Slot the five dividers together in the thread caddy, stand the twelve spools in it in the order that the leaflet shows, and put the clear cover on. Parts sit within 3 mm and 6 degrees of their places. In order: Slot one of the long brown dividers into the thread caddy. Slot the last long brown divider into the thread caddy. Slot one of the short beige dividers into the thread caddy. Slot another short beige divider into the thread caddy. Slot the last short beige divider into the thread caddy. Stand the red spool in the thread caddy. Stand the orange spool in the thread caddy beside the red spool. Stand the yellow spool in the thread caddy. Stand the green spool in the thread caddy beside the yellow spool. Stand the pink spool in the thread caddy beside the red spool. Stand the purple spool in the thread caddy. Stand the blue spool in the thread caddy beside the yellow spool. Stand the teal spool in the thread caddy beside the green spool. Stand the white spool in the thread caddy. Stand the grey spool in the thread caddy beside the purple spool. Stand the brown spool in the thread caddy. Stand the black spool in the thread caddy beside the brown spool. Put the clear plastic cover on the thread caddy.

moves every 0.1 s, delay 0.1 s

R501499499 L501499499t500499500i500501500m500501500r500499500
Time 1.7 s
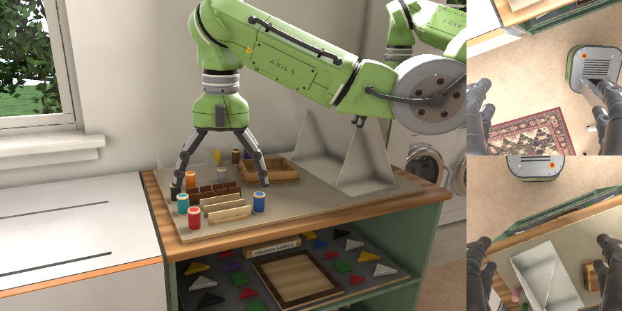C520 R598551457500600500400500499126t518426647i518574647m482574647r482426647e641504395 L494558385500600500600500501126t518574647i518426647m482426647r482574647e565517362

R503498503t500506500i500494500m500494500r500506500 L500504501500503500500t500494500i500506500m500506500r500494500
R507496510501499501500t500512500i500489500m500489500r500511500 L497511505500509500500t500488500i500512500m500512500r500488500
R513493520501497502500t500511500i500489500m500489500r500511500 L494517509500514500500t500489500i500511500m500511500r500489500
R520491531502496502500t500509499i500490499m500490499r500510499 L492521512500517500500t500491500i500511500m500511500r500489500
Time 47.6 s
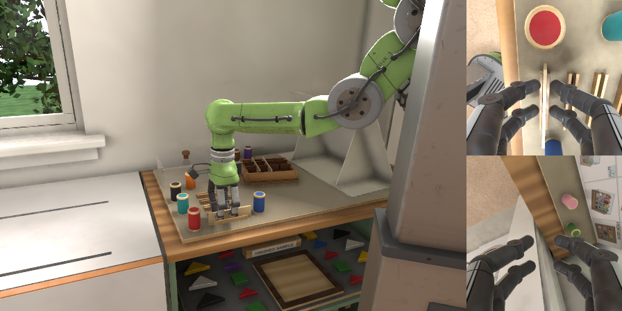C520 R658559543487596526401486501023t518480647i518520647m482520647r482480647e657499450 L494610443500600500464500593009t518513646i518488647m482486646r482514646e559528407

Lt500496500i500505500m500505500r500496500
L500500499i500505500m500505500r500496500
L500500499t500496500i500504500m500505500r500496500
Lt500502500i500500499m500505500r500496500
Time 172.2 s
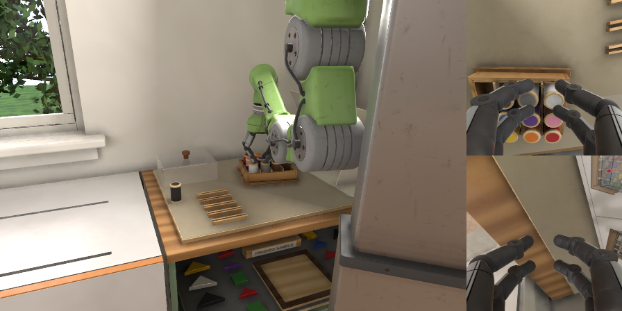C520 R644601537487596527401486502023t518480647i518520647m482520647r482480647e642546443 L519595504499600504401500484024t519520647i518480647m482480647r482520647e535557430

L453500475498500500500
L453499475
L453499475498500500500
L453499475
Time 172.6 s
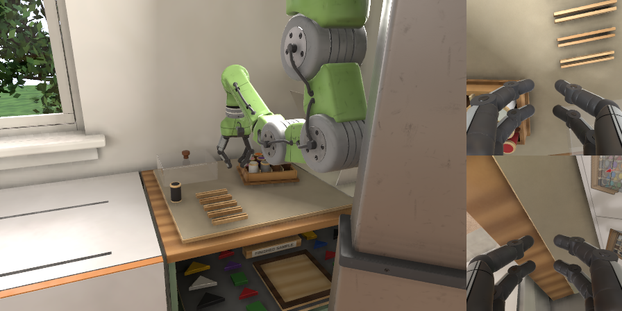C520 R644601537487596526401486502023t518480647i518520647m482520647r482480647e642546443 L499595494500600502401500484024t519520647i518480647m482480647r482520647e530555425

L452499476
L452499475
L453499475499500501500
L454498475
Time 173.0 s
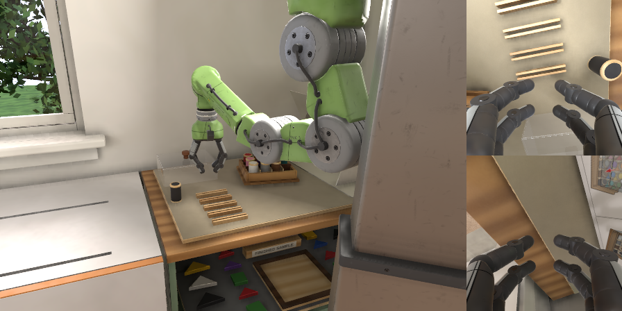C520 R644601537487596527401486502023t518480647i518520647m482520647r482480647e642546443 L479595484501600501401501484024t519520647i518480647m482480647r482520647e524553424

L456497477
L460498479
L470501484
L481503489
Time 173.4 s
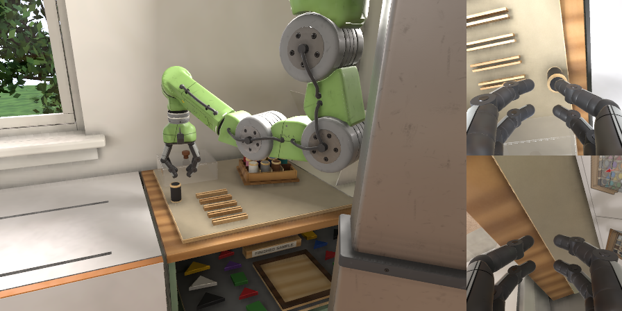C520 R644601537487596527401486502023t518480647i518520647m482520647r482480647e642546443 L461594475501600500401501484024t519520647i518480647m482480647r482520647e517551425

L492502494
hold
hold
hold
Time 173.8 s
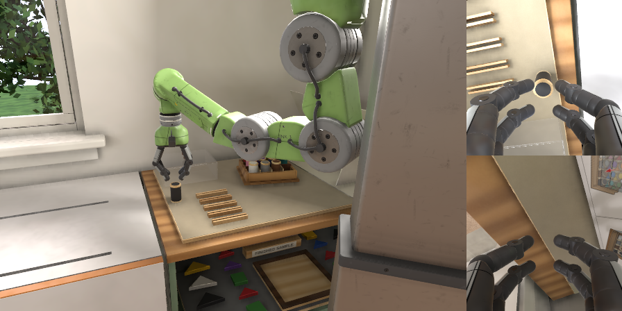C520 R644601537487596526401486502023t518480647i518520647m482520647r482480647e642546443 L457595473500600500401500484024t519520647i518480647m482480647r482520647e514551425

L501505500t500502500i500498500m500498500r500502500
L501511500500499500500
L501514500r500502500
L501515500500500500500
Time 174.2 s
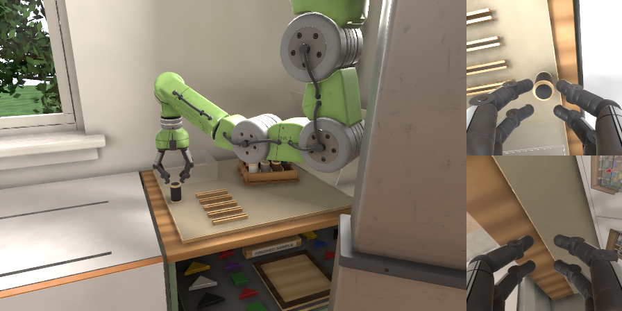C520 R644601537487596526401486502023t518480647i518520647m482520647r482480647e642546443 L457599473500600500401500483027t519522647i518478647m482479647r482521647e515553425

L502514500
L501511499
L501506498
hold
